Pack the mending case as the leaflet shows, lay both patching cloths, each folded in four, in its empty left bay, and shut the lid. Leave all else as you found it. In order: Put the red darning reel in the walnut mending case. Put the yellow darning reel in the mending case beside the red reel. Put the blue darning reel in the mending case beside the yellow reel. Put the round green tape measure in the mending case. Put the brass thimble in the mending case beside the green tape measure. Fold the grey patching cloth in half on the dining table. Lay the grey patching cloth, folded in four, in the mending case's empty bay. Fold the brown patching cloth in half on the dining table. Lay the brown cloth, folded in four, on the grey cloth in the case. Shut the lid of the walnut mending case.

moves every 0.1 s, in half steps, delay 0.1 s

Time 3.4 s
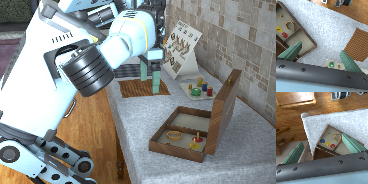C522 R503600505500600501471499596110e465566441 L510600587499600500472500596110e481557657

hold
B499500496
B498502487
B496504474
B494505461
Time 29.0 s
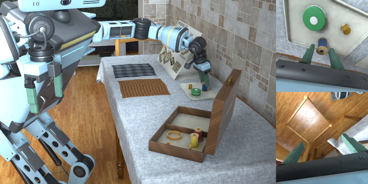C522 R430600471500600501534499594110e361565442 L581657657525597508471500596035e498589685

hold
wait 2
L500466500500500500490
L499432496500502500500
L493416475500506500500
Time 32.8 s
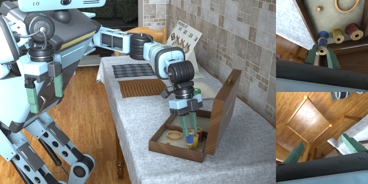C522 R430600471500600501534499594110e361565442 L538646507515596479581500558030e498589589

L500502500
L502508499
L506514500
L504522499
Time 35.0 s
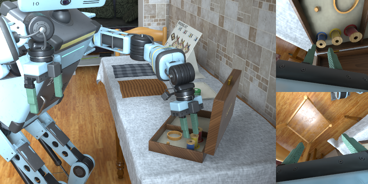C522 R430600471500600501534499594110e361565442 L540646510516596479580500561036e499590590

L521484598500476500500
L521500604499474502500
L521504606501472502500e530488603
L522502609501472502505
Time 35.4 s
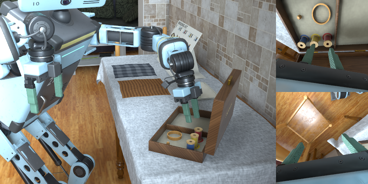C522 R430600471500600501534499594110e361565442 L545643531520596482567500574040e509586612

L521502606499474502500
L521502604500474500503
L521504606502472501500
L521502606500472500500
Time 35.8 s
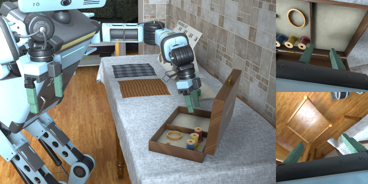C522 R430600471500600501534499594110e361565442 L549643555523596487550500587048e513584633

L521502606500474500500
L522502609501474502505
L521502606501472502500
L521502604500472500500e483496572
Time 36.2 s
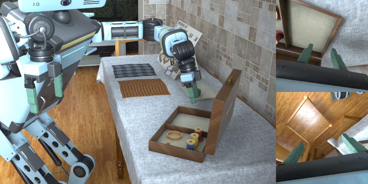C522 R430600471500600501534499594110e361565442 L554643578525597492531500595053e512584652

L521504604500474500500e479496571
L521502606500474500505e475496570
L519502606500472500500
L520502608500472500503
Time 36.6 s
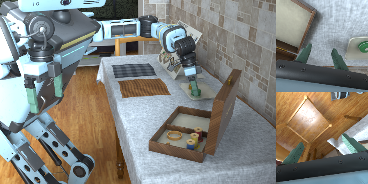C522 R430600471500600501534499594110e361565442 L559644601526596497511500599058e508583668

L521502606500474500500
L521500606500472500500
L521502606502472501500
L519504606502474501505
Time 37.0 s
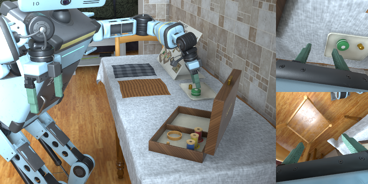C522 R430600471500600501534499594110e361565442 L564644625526596503490500599061e501584681

L520508604500474500500
L517518584500478500500e479500527
L510534551500486500500
L505532520
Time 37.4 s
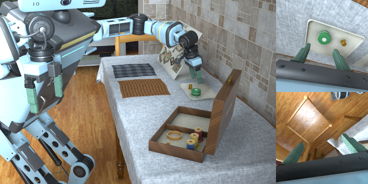C522 R430600471500600501534499594110e361565442 L568647645525597507473500596066e495584689

L500518506
L499504502
L500500500
hold
L501514498
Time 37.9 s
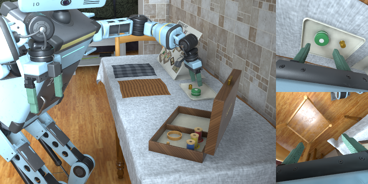C522 R430600471500600501534499594110e361565442 L568651646525597508472500596066e495586690

L500538494
L500550494
L501548496
L501532498
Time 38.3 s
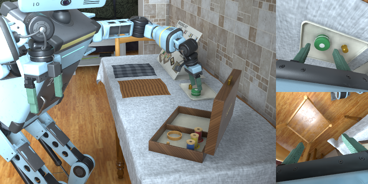C522 R430600471500600501534499594110e361565442 L568657645525597508472500596066e496588689

L500514500
hold
hold
L500500500500500500475
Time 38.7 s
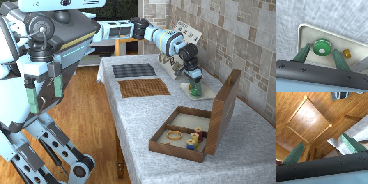C522 R430600471500600501534499594110e361565442 L568662645525597508472500596066e496589688

hold
hold
hold
hold
L500500500500500500493
L500500500500500500504
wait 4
L500466500
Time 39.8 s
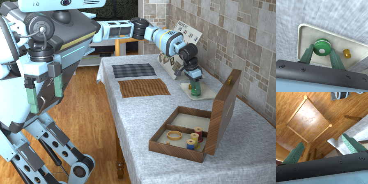C522 R430600471500600501534499594110e361565442 L568662645525597508472500596045e496589688

L497432495
L491416474500506500500
L483422451500516500500
L476448424500524500500e513478483
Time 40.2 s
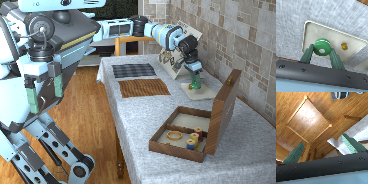C522 R430600471500600501534499594110e361565442 L567650643525596507473500596045e495586689

L468478405500530500500e521484473
L464494396500534500500
L463500393499534502500
L465500394499534502500
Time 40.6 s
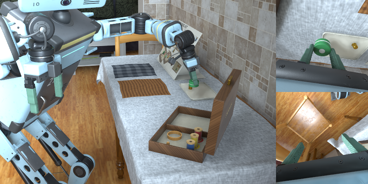C522 R430600471500600501534499594110e361565442 L560643624527596502495500600045e499583684

L462502395500534500500
L462500395500534500500
L464500396500534500500e528496440
L464500396500534500500e527494435
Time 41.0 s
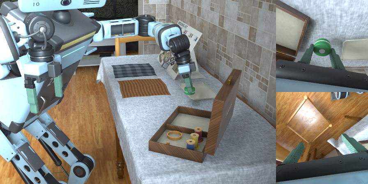C522 R430600471500600501534499594110e361565442 L552643601526597495521500598045e505583673

L462500395500534500500e524496432
L462500395500534500500e521500427
L464498396498534499500e518500424
L462502397499532502500e516504425
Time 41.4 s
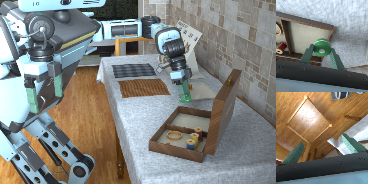C522 R430600471500600500534499594110e361565442 L544643578523597489545499589045e511582658

L460500394500534500500e512502416
L462498395500534500500
L464498396498532499500
L462518401500532500500
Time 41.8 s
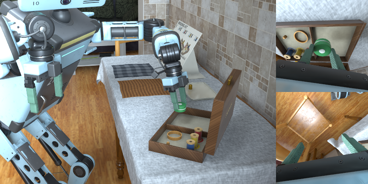C522 R430600471500600500534499594110e361565442 L535642555519597483567500575045e513583640

L468526411498530499500
L480540442498520499500
L491546474
L498530493500502500500
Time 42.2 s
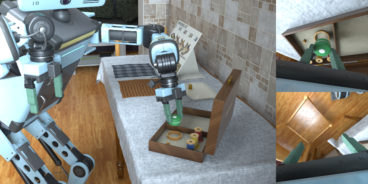C522 R430600471500600501534499594110e361565442 L528648536515597479581500559045e512587624

L500510500
L500500500
hold
hold
L504508501
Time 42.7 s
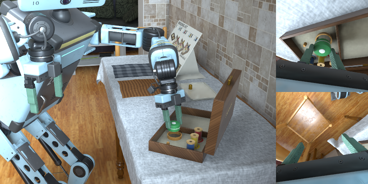C522 R430600471500600501534499594110e361565442 L528652535515597479581500558045e512589623

L506518500
L504530499
L502536501
L500532500
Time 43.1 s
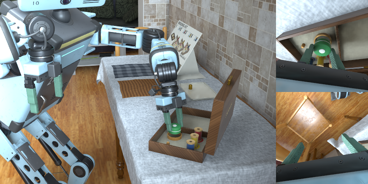C522 R430600471500600501534499594110e361565442 L529656535515597479581500559045e512591623

L500522500
L500512500
hold
hold
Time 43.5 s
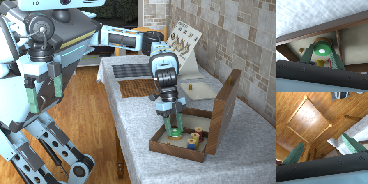C522 R430600471500600501534499594110e361565442 L529661535515597479581500559045e511594622

hold
hold
L500500500500500500500
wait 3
L500500500500500500510
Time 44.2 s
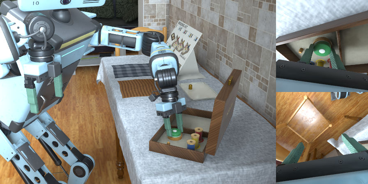C522 R430600471500600501534499594110e361565442 L529661535515597478581501559045e511594622

hold
hold
hold
L500498500
L499474502
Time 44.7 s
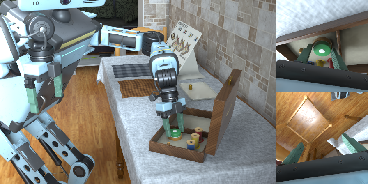C522 R430600471500600501534499594110e361565442 L529661535515597478581501559055e511594622

L501442504
L505424524502494499500
L513422550502486501497
L521446577500478500500
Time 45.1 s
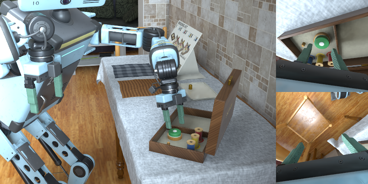C522 R430600471500600501534499594110e361565442 L529650537516597479580500560055e512588625

L528476598500472500500
L529498608499470502500
L530502609499470502497
L530504609500472500500
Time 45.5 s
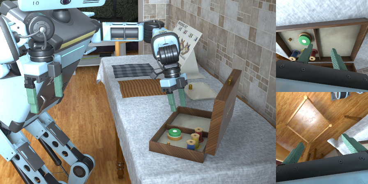C522 R430600471500600501534499594110e361565442 L535643557519597482567500574052e513584643

L529504608500472500500
L528504610502470501500e478494583
L529504608502470501497e476492576
L529504608500470500500
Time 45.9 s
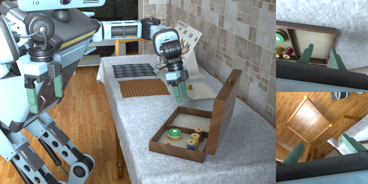C522 R430600471500600501534499594110e361565442 L541644581523597487549500587049e509584663

L528504610500470500500
L530502611500470500500
L529506608502470501496
L529504608502470501500
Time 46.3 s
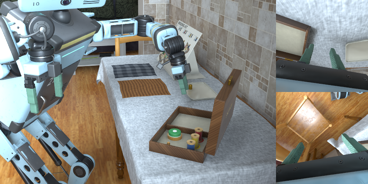C522 R430600471500600501534499594110e361565442 L548644605525596492528500596046e502584680

L529504608500470500500e461498553
L528504610500470500500e461496549
L528504610500470500500e462498543
L527504608500470500500e466500538
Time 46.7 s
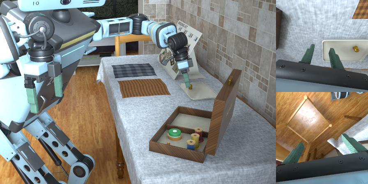C522 R430600471500600501534499594110e361565442 L554645630526597499505500600042e494584691

L527504608500470500496e467500534
L527504608500472500500e474502526
L527508606502472499500e477502520
L521526579502478499500e486504513
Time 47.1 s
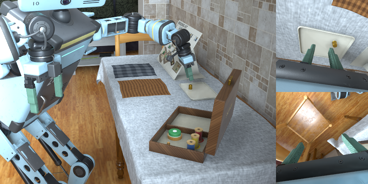C522 R430600471500600501534499594110e361565442 L560646653525597504482500598038e487584699

L512540543500488500500
L505532518500496500500
hold
hold
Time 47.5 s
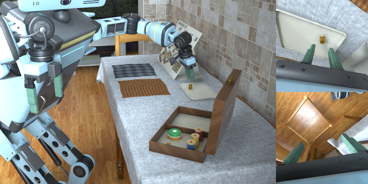C522 R430600471500600501534499594110e361565442 L564653665525597507472500596038e485586700

hold
hold
hold
L502524499
L505546497500498500500
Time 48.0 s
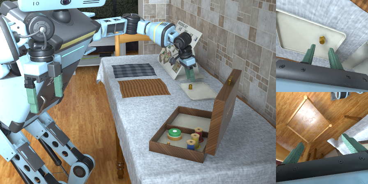C522 R430600471500600501534499594110e361565442 L564653665525597507472500596038e485586700

L505552497
L502540499
L498524499
hold
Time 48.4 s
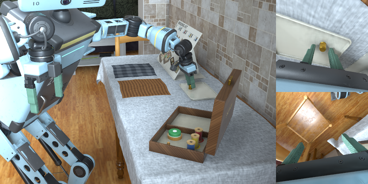C522 R430600471500600501534499594110e361565442 L564663664525597508471500596038e487589698

hold
L500500500500500500473
hold
hold
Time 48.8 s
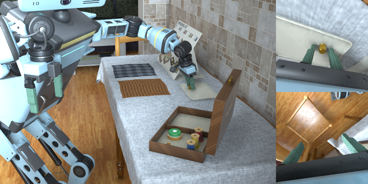C522 R430600471500600501534499594110e361565442 L564663665525597508471500596038e487589698

hold
hold
hold
hold
L500500500500500500490
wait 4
L500466500
L499432496500502500500
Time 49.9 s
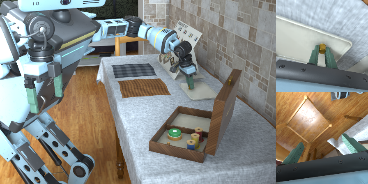C522 R430600471500600501534499594110e361565442 L564663664525597508471500596018e487589698

L494416477500506500500
L487422452500510500500
L479448423499518502500
L472478402499524502500e520492481
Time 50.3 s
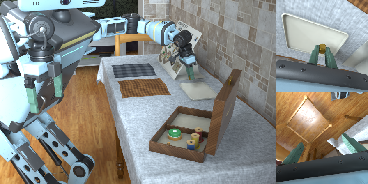C522 R430600471500600501534499594110e361565442 L563647659526596506475500597018e486585700

L470494395500526500500e526494474
L471498393500526500500e530496469
L469502393500526500500e534500464
L469500393500526500500e535498460
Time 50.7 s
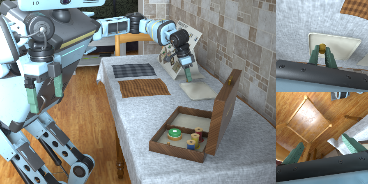C522 R430600471500600501534499594110e361565442 L556644638526597502494500600018e491584694

L469500393500526500500e536498454
L471500393499526502500e539498447
L471502393499526502500e537500444
L471500393500526500500e536500440
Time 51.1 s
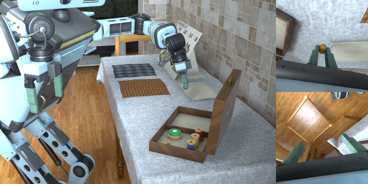C522 R430600471500600501534499594110e361565442 L549644614526597497514500599018e499583684

L469500393498526499500e533500437
L468500395500526500500
L470500395500526500500
L468502395500526500500
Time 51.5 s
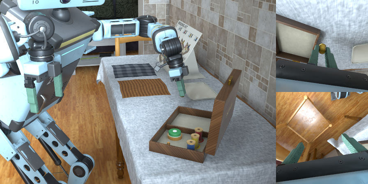C522 R430600471500600501534499594110e361565442 L543644591524597492533500594018e507583669

L468500395498526499500
L468500395500526500500
L470500395500526500500e515496415
L469498393500526500500
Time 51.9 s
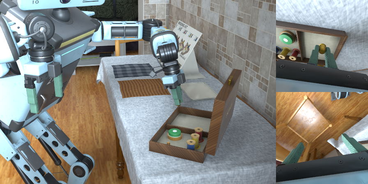C522 R430600471500600501534499594110e361565442 L535645568522597487551500586018e512585651

L468498395498526499500
L468498395498526499500
L468500395500526500500
L468502395500524500500
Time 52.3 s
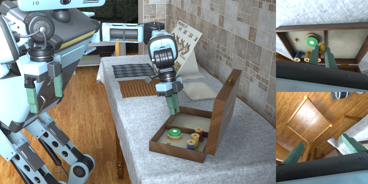C522 R430600471500600501534499594110e361565442 L528644544519597483567500574018e513585631

L471514402499524498500
L474528411499522498500
L484540441500514500500
L493546473500508500500
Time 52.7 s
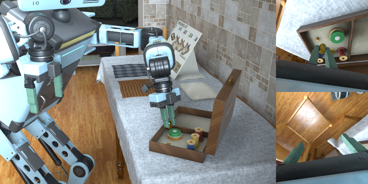C522 R430600471500600501534499594110e361565442 L522648523516597480579500561018e509588611

L498530493
hold
hold
hold
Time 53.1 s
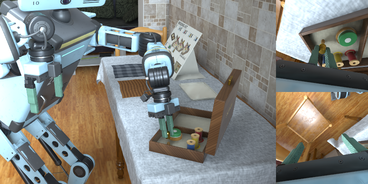C522 R430600471500600501534499594110e361565442 L520654519515597479582500558018e507591607

L505510497
L507520496
L505530497
L502534499
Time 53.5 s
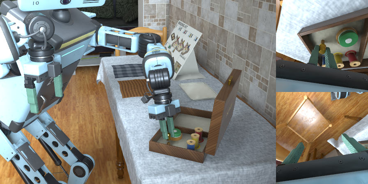C522 R430600471500600501534499594110e361565442 L521656519515597479582500558018e507592606

L500532500
L500522500
hold
hold
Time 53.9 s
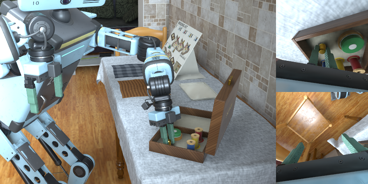C522 R430600471500600501534499594110e361565442 L521662519515597479581500558018e506596606

hold
L500502500500500500510
L500502500500500500509
hold
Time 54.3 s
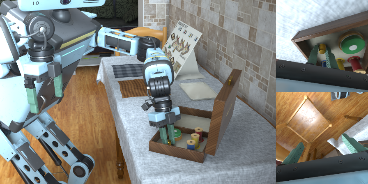C522 R430600471500600501534499594110e361565442 L521663519515597479581500558028e506596606

hold
L500496500
L500476500
L500454500
L500436500
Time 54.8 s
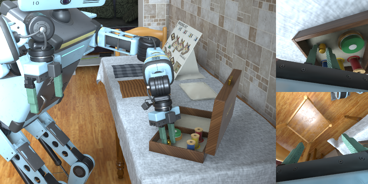C522 R430600471500600501534499594110e361565442 L521661519515597479581500558027e506595606

L498428499
L500438500
L500458500
L500480500
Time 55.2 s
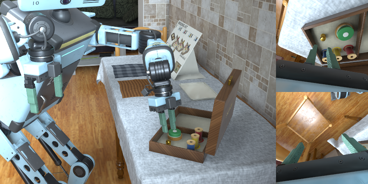C522 R430600471500600501534499594110e361565442 L521647519515597479581500558027e507588607

hold
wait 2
B500501501
B500504503
B499507506
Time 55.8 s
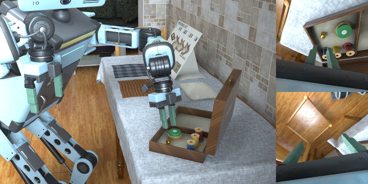C522 R430600471500600501534499594110e362565442 L521644519515597479581500558027e508586607

B499509508
B499511510
B499514512
B498517515
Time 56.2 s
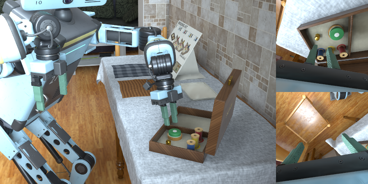C522 R433600476500600501531499595110e366565445 L524644525516597479580500560027e508586613

B498519517
L499498502 B498521519
B497523521
B497525523
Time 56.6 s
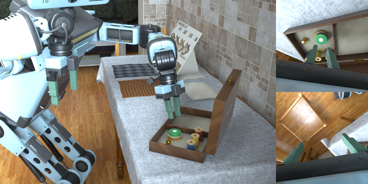C522 R441600486500600501527499596110e375565452 L529644540517597480577500564027e508586628

B497528525
B497529526
B496531527
B496532528
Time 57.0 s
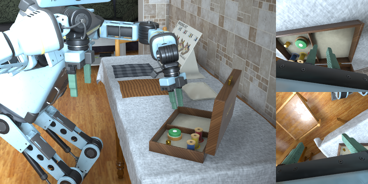C522 R451600502500600501519499598110e388565463 L534644563518597482572500569027e507586648

B496534530
B496535532
B496537533
B496538534
